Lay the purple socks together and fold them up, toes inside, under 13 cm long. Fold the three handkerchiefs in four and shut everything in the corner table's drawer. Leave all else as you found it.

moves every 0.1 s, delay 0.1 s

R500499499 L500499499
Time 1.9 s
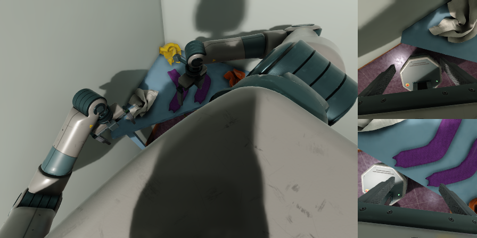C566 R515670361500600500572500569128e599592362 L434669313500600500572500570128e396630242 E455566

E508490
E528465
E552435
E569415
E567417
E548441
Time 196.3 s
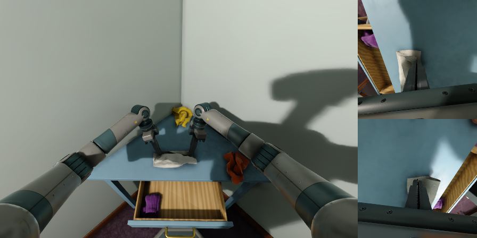C548 R518694361483593469517472406002e581625314 L473693362525593474493528596002e408628309 E500549

R500506499513499498500 L500508499511501506500
R500506500513499498506 L500507499512501505510
R500504501511499499500 L500504501511501503507
R500503502509500501517 L499502502510500502515
R500501504508500501500 L500501504508500501500
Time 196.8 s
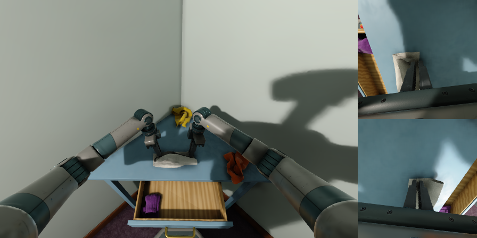C548 R517696361486598484518486403019e586628310 L473696363519598488493514599007e405630305 E500549

R499500506508500502507 L499501506507500501519
R498500507507500501500 L500500507506500501500
R498500509506500501500 L499500509506500501500
R498500510504500501500 L500499510505500500500
R498499513503500501500 L499499513504500500500
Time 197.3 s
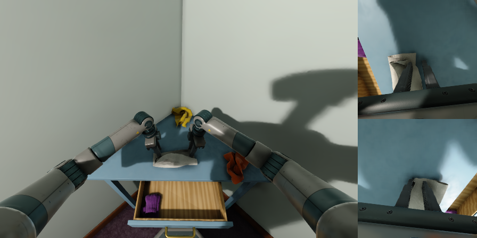C548 R517697365484598493518496402027e588628309 L473697366517598498493504600027e404631304 E500549

R497499516 L499499515503500500500
R496499519502500500500e487496508 L499499517503500500500
R495499520502500500500 L499499516
R495498520 L499497514
R496498517502500500500 L498491510
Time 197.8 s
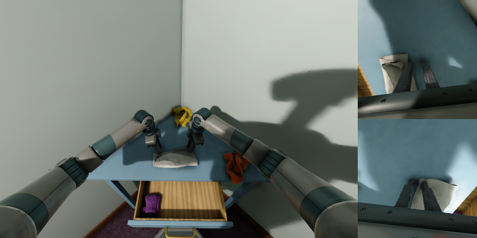C548 R516697371483599495518499402027e584627311 L472697372517598501493501600027e405629307 E500549

R497497513 L497484507501501499500e501496505
R499492508501501501500 L496475504501502498500
R503484504501502501500 L496469502
R506475502500504502500 L496468502500502498500
R508468500500505503500 L497473501500502498500
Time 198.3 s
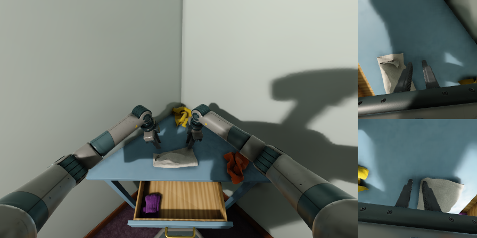C548 R515694376483598497517500401027e584625313 L471689374519598501494500600027e403627308 E500549

R507468500500505503500 L499481500
R507473499500504502500
R504482499
L500498499
hold
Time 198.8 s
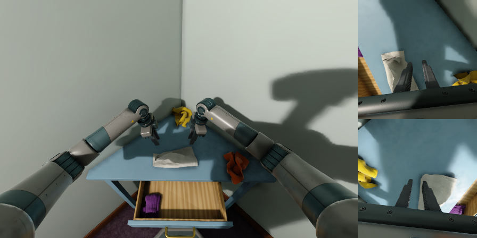C548 R518684376480598498512501401027e588623314 L470684375521598501496500600027e402625309 E500549

hold
hold
R501500497500500499503 L500500494500500500503
R501502495500498498504 L500501489500501500504
R500504492501497496500 L500502479500501499500
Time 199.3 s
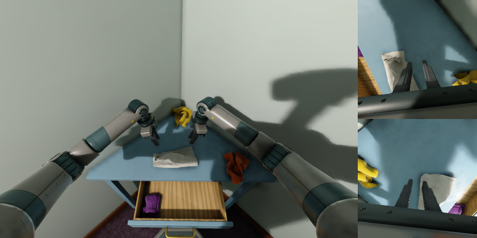C548 R518684376480598498512500401027e588623314 L470684374521598501496500600031e401626308 E500549

R500506489501495494506e492503501 L499503472500502498500
R499508488502494492500 L499504467500502498500
R500510487501494491500 L499506465500502498500
R500512488502494491500 L500507470500502498500
R500512491501496492500 L500508475500502498503
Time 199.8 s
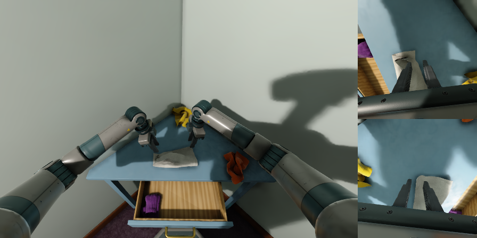C548 R518688372490600498519500402033e586624314 L470686363523597501498500600031e396629301 E500549

R500513494501497494500 L501509484
R500514497501499495500 L500512491
R500515498501499496500 L501514496e505506494
R500517498501500497500 L501517497
R500516499501500497500 L501518497
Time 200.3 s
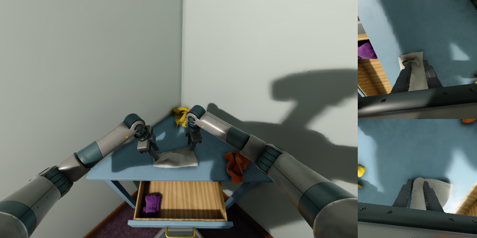C548 R518694370498600499521500402033e583625314 L470691359524597500500500600034e395631297 E500549

R500516499 L500517498
R500513499501500498500 L500514499
R500509499 L500511499
L501507499
hold
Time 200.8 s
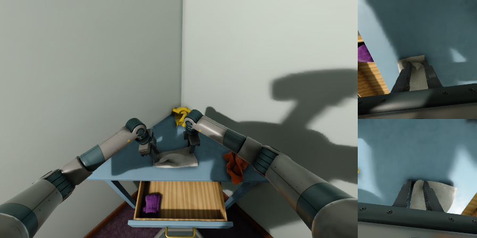C548 R517699370500600500521500402034e581626313 L470697359524597500500500600034e396633296 E500549

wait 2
R500501499
hold
R500501499500500500497 L500499499500500500497
hold
R501501499500500500494 L500499500500500500494
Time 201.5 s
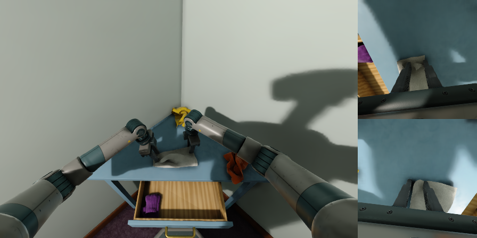C548 R517699370500600500521500402031e580626314 L470697359524597500500500600031e396633296 E500549

hold
R501501499501500500490 L501499501500500500490
R501501499501500500490 L501499501
R501501498501500500492 L501499502500500500492
R501501498500500500492 L501499502500500500492
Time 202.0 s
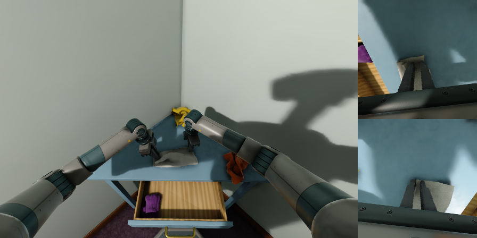C548 R517699370500600500521500402006e581626314 L470697359524597500500500600005e396633297 E500549

R501501498500500500497 L501499502500500500497
R501501498 L500499502
L500499502
R501501497 L500499502
hold
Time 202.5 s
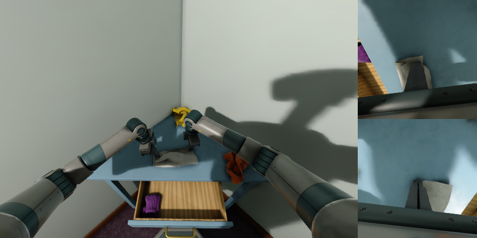C548 R517699370500600500521500402002e581626314 L470697360524597500500500600000e397632297 E500549

L501499501
hold
hold
R501500498 L500499500
R501498497500501501500 L500496499
R502494496499501503500 L500493499
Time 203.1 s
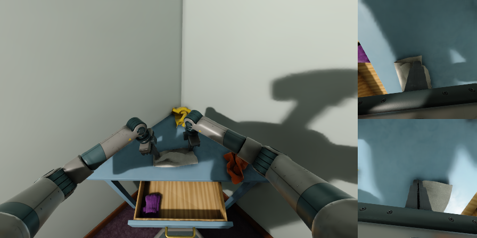C548 R517699370500600500521500402002e581626313 L470697361524597500500500600000e397632297 E500549

R503487494499502505500 L500487498
R503481494499503507500e514502494 L501482497
R503477493499504508500 L501479497
R503477493498504508500 L501479496
R503480494498504507500 L501482497
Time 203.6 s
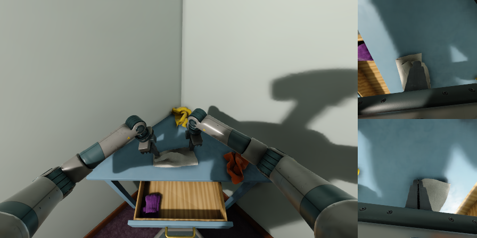C548 R518693368493600499518501402002e587627311 L470692360524597500500500600000e395631298 E500549

R501484495499503506500 L501486497
R501490497 L500491498
hold
hold
hold
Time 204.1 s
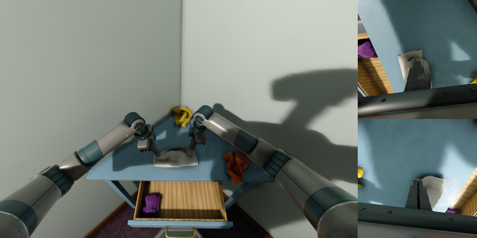C548 R519689367487599499515501401002e590627310 L470688359524597500500500600000e394630299 E500549

hold
hold
hold
R500500499499500502500 L500499499500500502508
R500501498499500504500 L500499499500500505518
R500503498499500508500 L500500499500500509500
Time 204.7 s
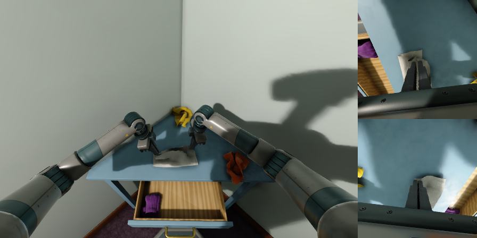C548 R519689367485599498515500401002e590627309 L470688359523597500500500600018e395630300 E500549

R499504498499500510500 L499501499500500512512
R499505498498500512500 L499502499500500514500
R499505498498500513500 L499502499500500515506
R499504498498500511500 L499501499500500513500
R499503499499501509500 L499500500500500511500
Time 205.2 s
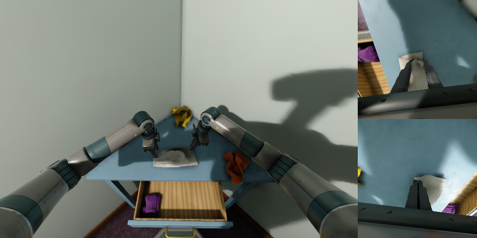C548 R518691366471596496515500401002e594629305 L470689359506600500500500600036e401629305 E500549

hold
R500501499500500503500
hold
hold
hold
